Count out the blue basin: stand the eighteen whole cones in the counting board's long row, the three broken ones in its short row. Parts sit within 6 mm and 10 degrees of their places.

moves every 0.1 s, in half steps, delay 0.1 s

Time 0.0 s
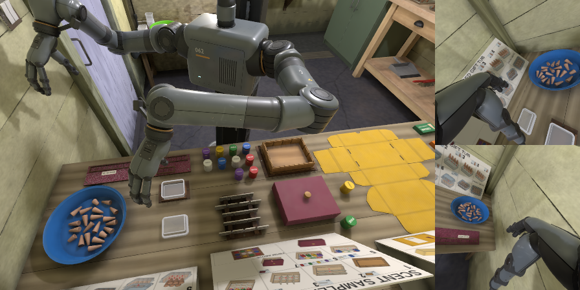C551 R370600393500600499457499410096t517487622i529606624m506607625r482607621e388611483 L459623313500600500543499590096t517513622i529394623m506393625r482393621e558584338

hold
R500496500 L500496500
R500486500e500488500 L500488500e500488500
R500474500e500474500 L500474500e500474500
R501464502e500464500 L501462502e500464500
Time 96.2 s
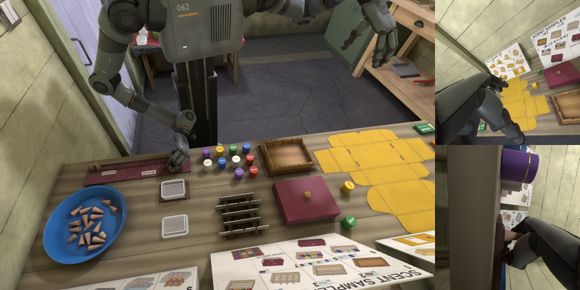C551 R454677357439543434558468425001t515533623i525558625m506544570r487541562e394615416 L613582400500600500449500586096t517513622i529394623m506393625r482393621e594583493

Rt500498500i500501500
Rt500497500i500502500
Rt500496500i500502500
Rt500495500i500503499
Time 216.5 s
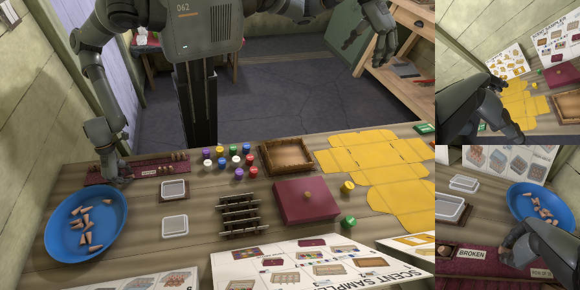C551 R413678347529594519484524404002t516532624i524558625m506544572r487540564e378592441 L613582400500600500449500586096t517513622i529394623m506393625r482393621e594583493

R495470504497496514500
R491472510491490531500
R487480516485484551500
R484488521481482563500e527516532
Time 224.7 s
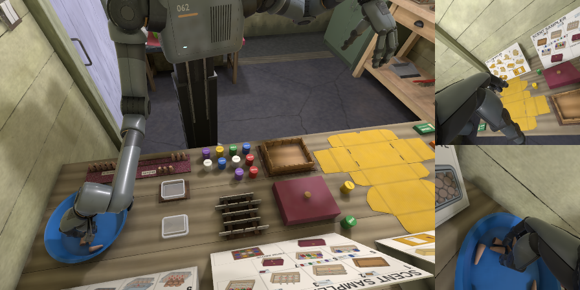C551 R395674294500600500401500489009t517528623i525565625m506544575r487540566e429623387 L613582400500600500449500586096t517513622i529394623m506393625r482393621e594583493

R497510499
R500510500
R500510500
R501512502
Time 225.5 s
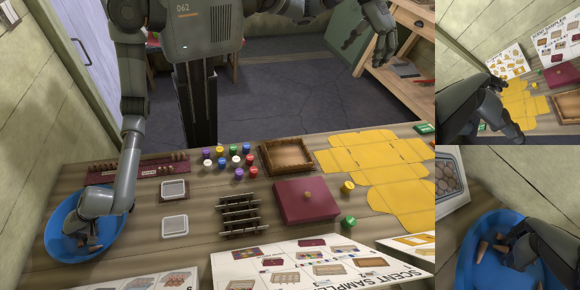C551 R394678294499600500401499489009t516528623i525564624m506544575r487540566e428623386 L613582400500600500449500586096t517513622i529394623m506393625r482393621e594583493

hold
hold
hold
hold
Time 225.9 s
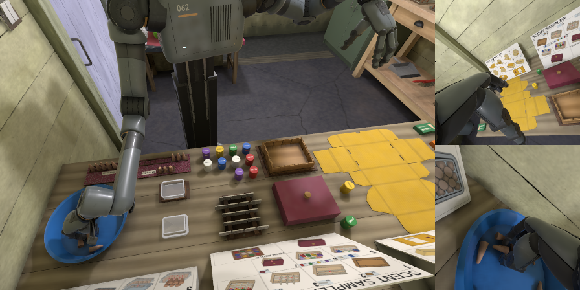C551 R394678294499600500401499489009t516528623i525564624m506544575r487540566e428623386 L613582400500600500449500586096t517513622i529394623m506393625r482393621e594583493

hold
Rt500502500i500499500
Rt500504500i500497500
Rt500504500
Rt500504500i500497500
Rt500504500i500497500
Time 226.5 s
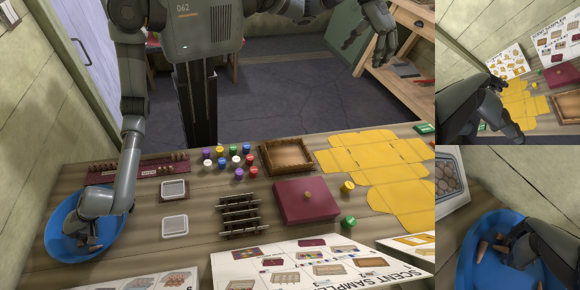C551 R395678294499600500401499489005t517531623i525562624m506544575r487540566e428623386 L613582400500600500449500586096t517513622i529394623m506393625r482393621e594583493

Rt500504500i500497500
Rt501500500i500501500
R500500500t501502499i500499499m500500499r500500499
Rm500500498r500501498
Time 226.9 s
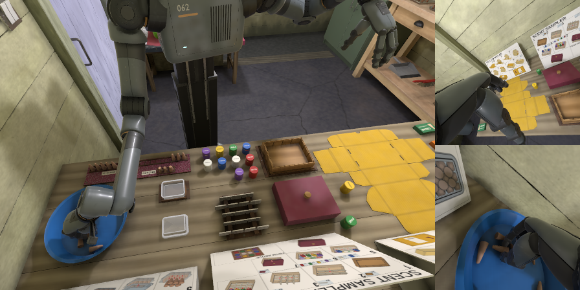C551 R395678294499600500401499489003t517533624i525561625m506544575r487540566e428623386 L613582400500600500449500586096t517513622i529394623m506393625r482393621e594583493

Rt500503499i500497499m500500497
Ri500497500r500500498
hold
Rm500500499r500500499
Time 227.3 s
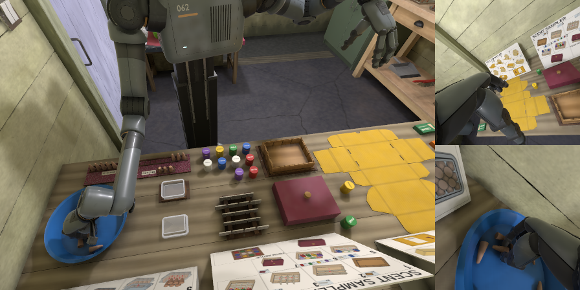C551 R395678294499600500401499489002t517534623i525561625m506544572r487540564e428623386 L613582400500600500449500586096t517513622i529394623m506393625r482393621e594583493

hold
R503498503498498501500
R508496503498492501500
R513498506500482500500e486506525
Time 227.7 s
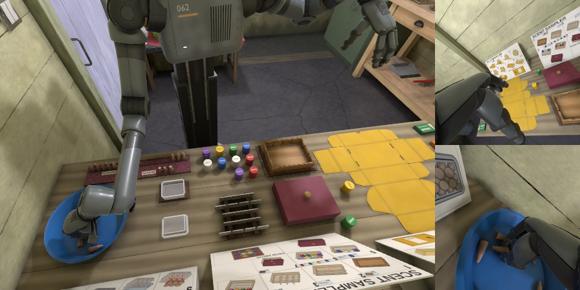C551 R395678294499600500401499487001t517534623i525560625m506544571r487541563e429623387 L613582400500600500449500586096t517513622i529394623m506393625r482393621e594583493

R515500507500472500500e479508534
R513500506497472499500
R510502505499476498500
hold
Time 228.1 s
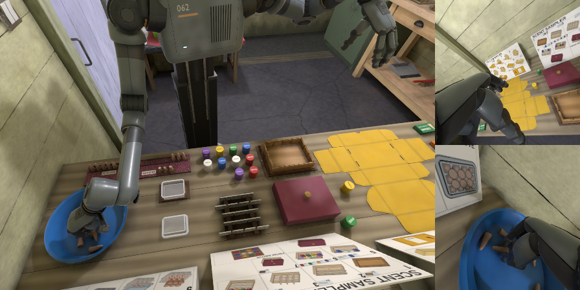C551 R398678295499600499405499469001t517534623i525560625m506544571r487541563e425625393 L613582400500600500449500586096t517513622i529394623m506393625r482393621e594583493

R502500499500496500500
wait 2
Rt500501500
Ri500499500
Rt500499500i500501500
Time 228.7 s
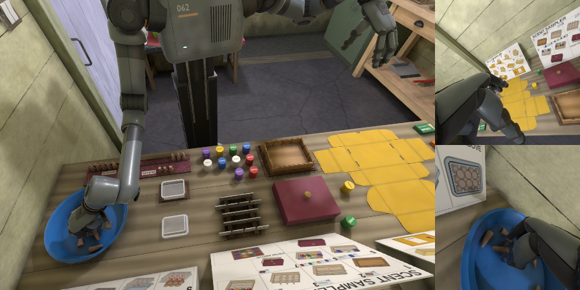C551 R399678295499600499406499465002t516534623i525560625m506544571r487541563e425625395 L613582400500600500449500586096t517513622i529394623m506393625r482393621e594583493

Rt500499500i500502500
Rt500498500i500502500
Rt500497500i500503500
Rm500500501r500500501
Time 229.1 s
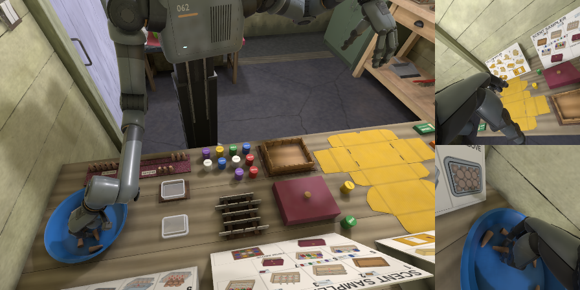C551 R398678295499600499406499465004t516532623i525562625m506544571r487541563e425625395 L613582400500600500449500586096t517513622i529394623m506393625r482393621e594583493

Rt500497500m500500503r500500502
Rr500500503
hold
Rm500500501
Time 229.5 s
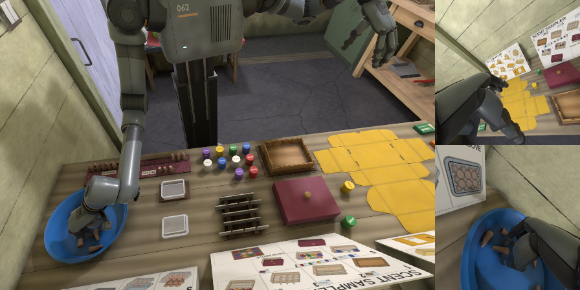C551 R399678295499600499406499465008t516529623i525564625m506544574r487541565e425625395 L613582400500600500449500586096t517513622i529394623m506393625r482393621e594583493

Rm500500501
Rt501500500
R499500503
R494498507501502497500
R491496510503504497500
R494496507
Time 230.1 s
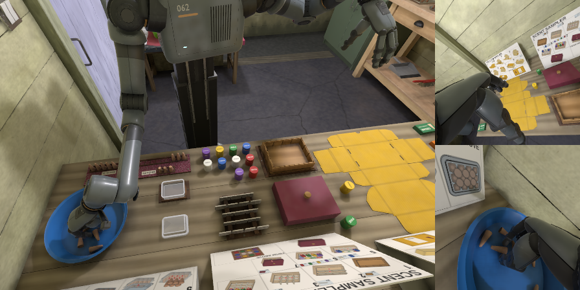C551 R398678296501600500406500466008t517529623i525564625m506544575r487541566e425625395 L613582400500600500449500586096t517513622i529394623m506393625r482393621e594583493

R499498503502502499500
R500500500
hold
hold
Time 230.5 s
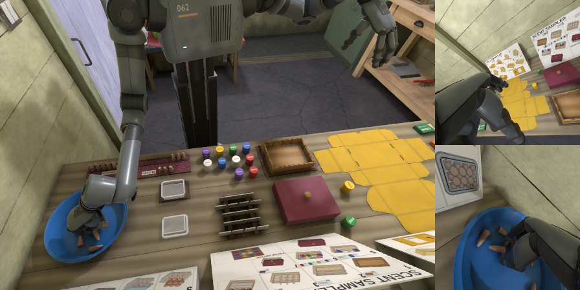C551 R397677297501600501405502467008t517529623i525564625m506544575r487541566e425625395 L613582400500600500449500586096t517513622i529394623m506393625r482393621e594583493

R497502499498494501500
R496504500498490501500
hold
hold
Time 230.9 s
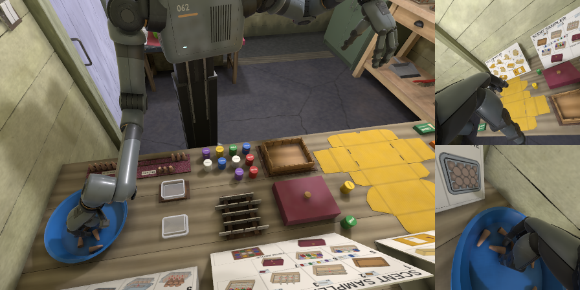C551 R397678297501600500407501463008t517529623i525564625m506544575r487541566e424625396 L613582400500600500449500586096t517513622i529394623m506393625r482393621e594583493

hold
Rt500504500i500495500
hold
Rt500504500i500495500
Rt500501500i500498500
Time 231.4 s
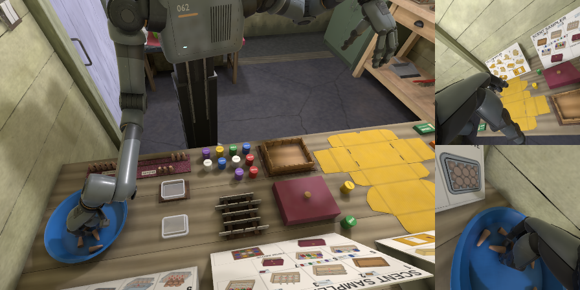C551 R397678297501600500407501463005t517531623i525561625m506544575r487541566e424625396 L613582400500600500449500586096t517513622i529394623m506393625r482393621e594583493

R500502500t500503499i500496498m500500498r500500499
Rm500500497r500500497
R500504500t501504499i500495499
Rm500500497r500500497
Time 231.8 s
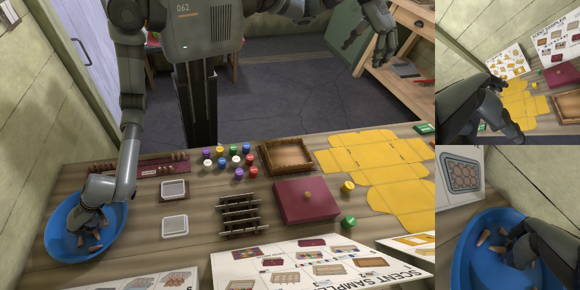C551 R397678297501600500407501463004t517531623i525560625m506544573r487541565e424625396 L613582400500600500449500586096t517513622i529394623m506393625r482393621e594583493

hold
hold
hold
hold
R500496500
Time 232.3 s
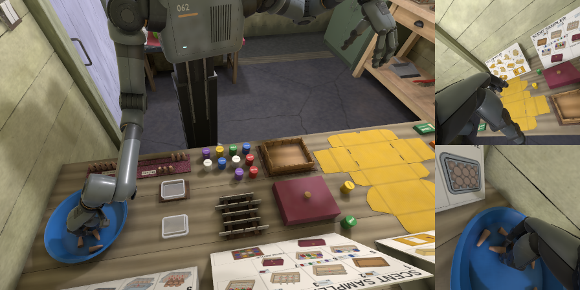C551 R397678297501600500407501463004t517531623i525559625m506544570r487541562e424625396 L613582400500600500449500586096t517513622i529394623m506393625r482393621e594583493

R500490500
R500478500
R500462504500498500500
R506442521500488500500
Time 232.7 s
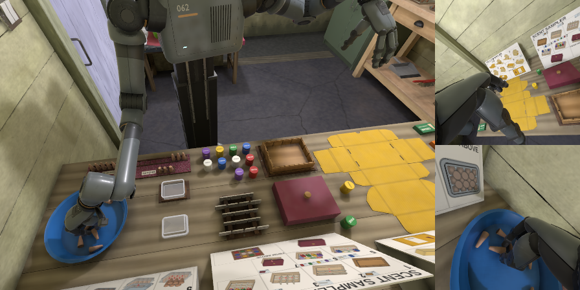C551 R397674297501600500407501463003t517531623i525559625m506544570r487541562e424625396 L613582400500600500449500586096t517513622i529394623m506393625r482393621e594583493

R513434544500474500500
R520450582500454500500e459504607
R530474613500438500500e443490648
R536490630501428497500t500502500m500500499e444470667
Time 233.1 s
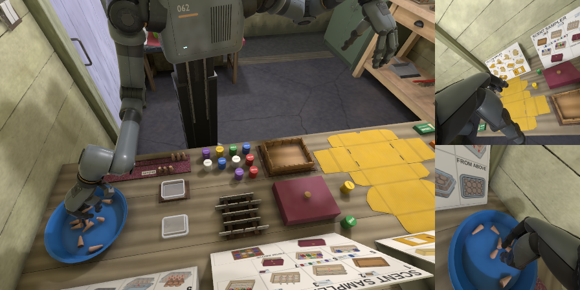C551 R401663309500600501420500441000t518534623i524556624m506544570r487541562e419626410 L613582399500600500449500586096t517513622i529394623m506393625r482393621e594583493

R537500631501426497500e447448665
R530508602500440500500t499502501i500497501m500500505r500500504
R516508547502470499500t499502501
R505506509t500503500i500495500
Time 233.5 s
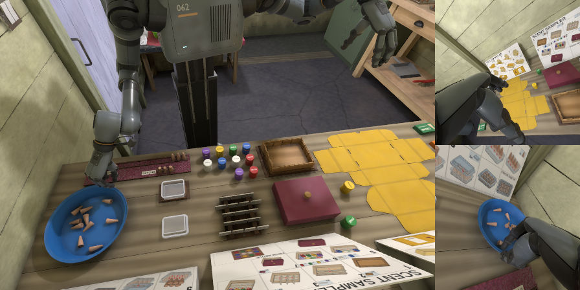C551 R408663334499600501455501411000t517536623i524555625m506544572r487540564e409617443 L613582400500600500449500586096t517513622i529394623m506393625r482393621e594583493

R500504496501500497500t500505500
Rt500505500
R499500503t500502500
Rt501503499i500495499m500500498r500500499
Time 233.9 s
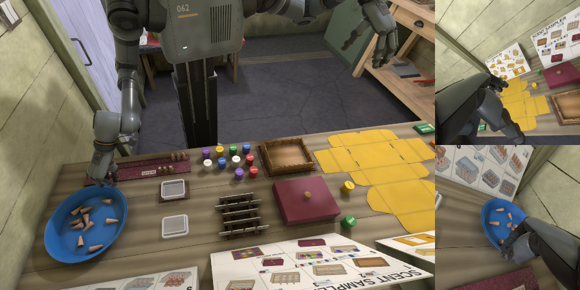C551 R408664333501600502456502410000t517540624i524552625m506544575r487541566e408616444 L613582399500600500449500586096t517513622i529394623m506393625r482393621e594583493

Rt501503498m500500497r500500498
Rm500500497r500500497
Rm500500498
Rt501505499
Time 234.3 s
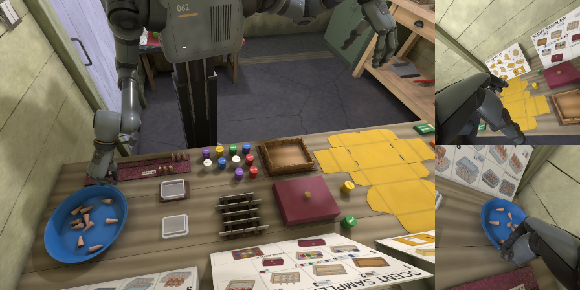C551 R408663334501600502456502410000t517538623i524549624m506544572r487541564e408616444 L613582400500600500449500586096t517513622i529394623m506393625r482393621e594583493

Rt500503500i500501500
Rt501497500i501508501m500500502r500500502
Rt500491500i501516502m500500503r500500503
Rt500491500i501515501m500500503r500500503
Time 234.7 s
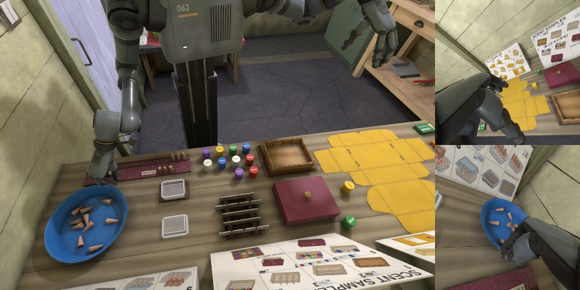C551 R408663334501600502456502410000t517537624i524551625m506544572r487541564e408616444 L613582400500600500449500586096t517513622i529394623m506393625r482393621e594583493

Rt500493500i501510499
hold
hold
hold
hold
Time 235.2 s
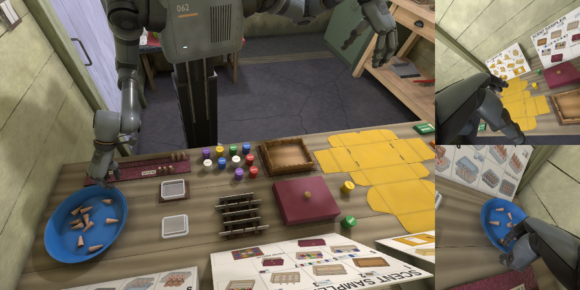C551 R408663334501600502456502410009t517529624i525564625m506544575r487541566e408616444 L613582400500600500449500586096t517513622i529394623m506393625r482393621e594583493

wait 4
R499492487500496500500
R497484469500492500500
R493488441500484500500
R490496416500476500500
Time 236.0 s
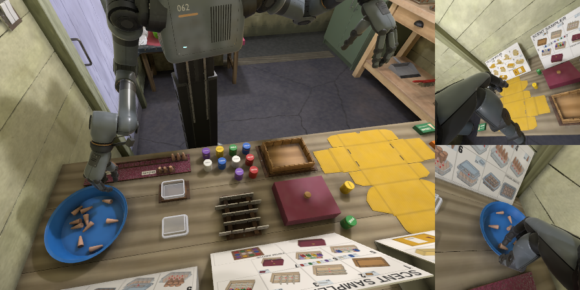C551 R407661329500600502460502408009t517529624i525564625m506544575r487541566e406617441 L613582400500600500449500586096t517513622i529394623m506393625r482393621e594583493

R490506399500472500500
R489518397498472501500
R491536424498478501500
R494550455498488501500
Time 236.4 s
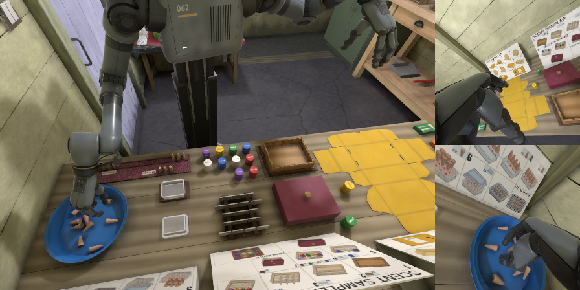C551 R405664308500600502479502402009t517529624i525564625m506544575r487541566e399618422 L613582399500600500449500586096t517513622i529394623m506393625r482393621e594583493

R497546482498494501500
R501532497
R501516502
R501506502
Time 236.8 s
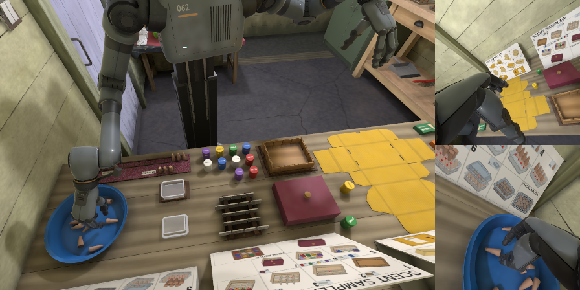C551 R404673304499600502483502401009t517529624i525564625m506544575r487541566e399619416 L613582400500600500449500586096t517513622i529394623m506393625r482393621e594583493

hold
hold
hold
R500506500
R502520499
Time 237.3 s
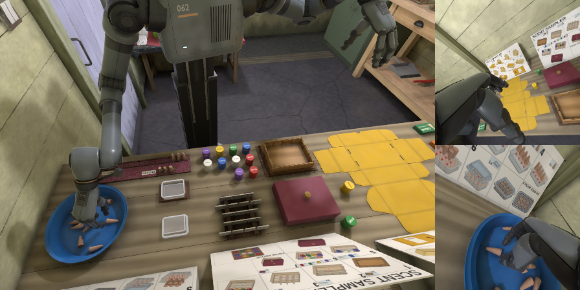C551 R404673304499600501483501401009t517529624i525564625m506544575r487541566e399619417 L613582400500600500449500586096t517513622i529394623m506393625r482393621e594583493

R501528497501500497500
R501522497
R502510499
R501504502
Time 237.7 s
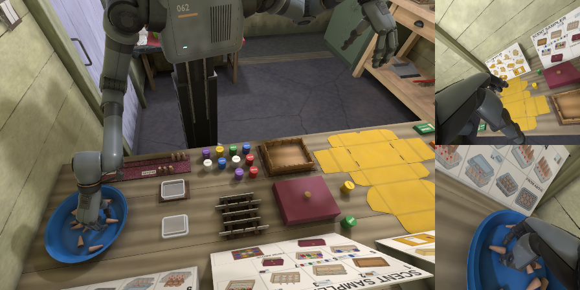C551 R405678304501600502483502401009t517529624i525564625m506544575r487541566e401619416 L613582400500600500449500586096t517513622i529394623m506393625r482393621e594583493

hold
hold
hold
Rt500506500i499494500
hold
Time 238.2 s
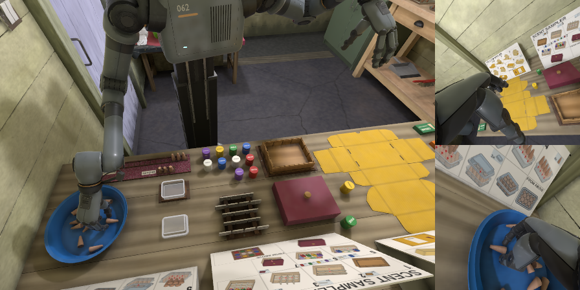C551 R405678304501600502483502401009t517529624i525564625m506544575r487541566e401619416 L613582400500600500449500586096t517513622i529394623m506393625r482393621e594583493

Rt500506500i499494500
Rt500502499i500497499
Rt501504499i500495498m500500498r500500499
Rm500500497r500500497
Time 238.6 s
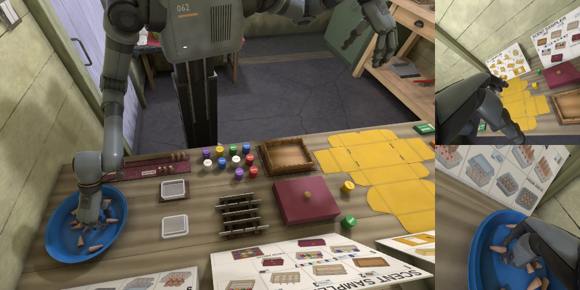C551 R405678304501600502483502401004t516532624i525560626m506544575r487541566e401619416 L613582400500600500449500586096t517513622i529394623m506393625r482393621e594583493

R500502500t501504499i500496499
Rm500500497r500500497
R500502500
hold
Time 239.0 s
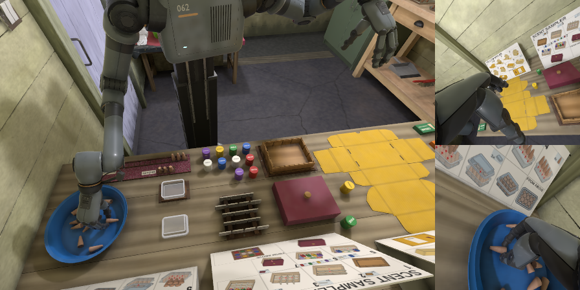C551 R405678304500600502483502401003t516532624i525560625m506544571r487541563e401619416 L613582400500600500449500586096t517513622i529394623m506393625r482393621e594583493

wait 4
Rt501502499i500498499
Rt500499500i500499500
Ri500501500
Rt500499500i500502500
Rt500498500i500503500
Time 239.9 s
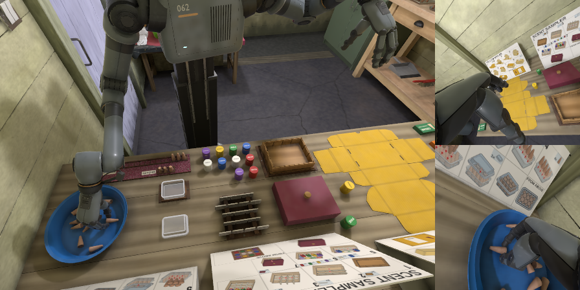C551 R405678304501600502483502401005t516530624i525560625m506544570r487541562e401619416 L613582400500600500449500586096t517513622i529394623m506393625r482393621e594583493

Rt500497500i500504500
Rt500497500i500505500
Rt500499500i500505501
Ri500505501
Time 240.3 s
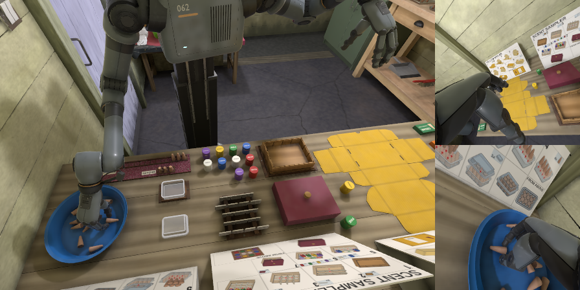C551 R405678304501600502483502401009t516528624i525562624m506544570r487541562e401619416 L613582400500600500449500586096t517513622i529394623m506393625r482393621e594583493

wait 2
R499498498
R497496499499500503500
hold
Ri500499500m500500502r500500502
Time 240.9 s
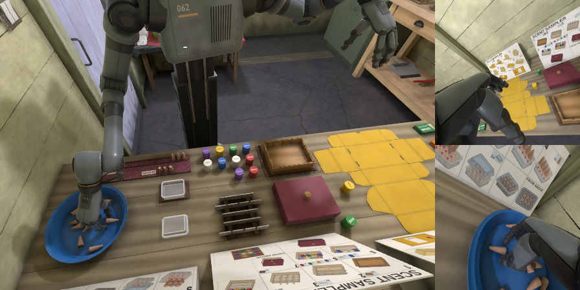C551 R404678304500600501483501401011t516528624i525567625m506544570r487541562e401619416 L613582400500600500449500586096t517513622i529394623m506393625r482393621e594583493

Rt501501500i500498500m500500504r500500503
Rr500500503
Rm500500503r500500502
R500502500500494500500
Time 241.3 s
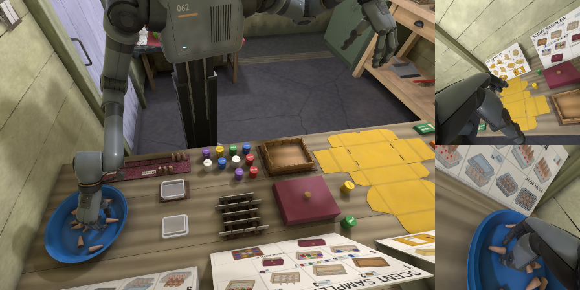C551 R404677304499600501483501401010t517528624i525565625m506544574r487541565e401619416 L613582400500600500449500586096t517513622i529394623m506393625r482393621e594583493

R501502502502490499500i500499500r500500501
R501502502502492499500
hold
hold
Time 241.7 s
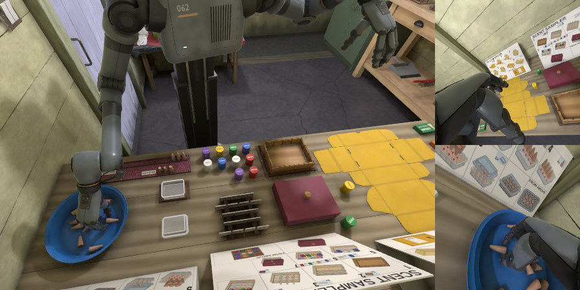C551 R404678304500600502488502401009t517528624i525564625m506544575r487541566e399619416 L613582400500600500449500586096t517513622i529394623m506393625r482393621e594583493

Rt500503500i500495500
Rt500506500i499493500
Ri499493500
Rt500503500i500496499
Rt501504499i500494498m500500499r500500499
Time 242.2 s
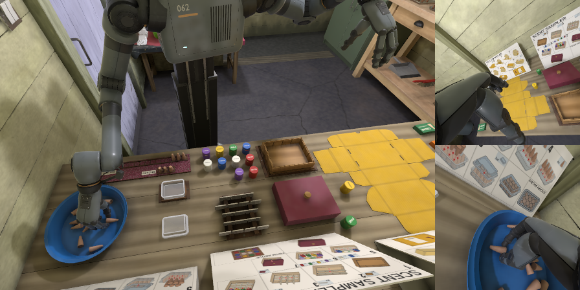C551 R404678304500600502488502401004t517531624i525560626m506544575r487541566e399618416 L613582400500600500449500586096t517513622i529394623m506393625r482393621e594583493

Rm500500497r500500498
R500502500r500500497
R500504500m500500497r500500497
hold
R498502501
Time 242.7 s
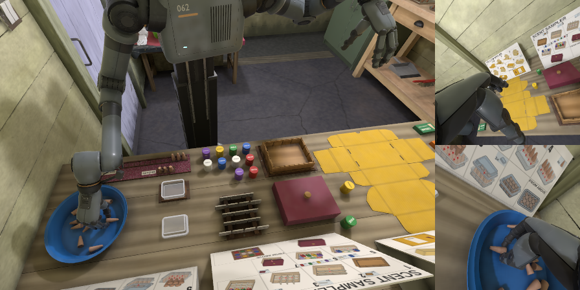C551 R404678304500600502488502401004t517531624i525559625m506544571r487541563e399618416 L613582400500600500449500586096t517513622i529394623m506393625r482393621e594583493

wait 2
R500496500
R500490500
R500478500
R499464503
